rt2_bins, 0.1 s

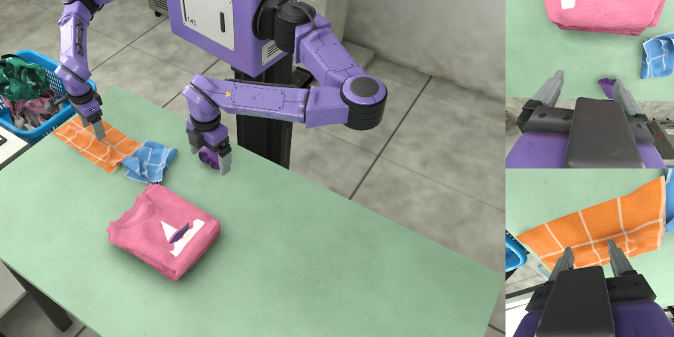R 444 -200 843, 0 0 -100, 9 100 0, 65. L 368 232 963, 0 0 -100, -2 -100 0, 94. Base. Camera 878 828 1835, -48 -43 -76, -66 75 0

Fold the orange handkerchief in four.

0 128 127 128 128 128 135 77 128 128 128 128 128 128 0 128 128 128
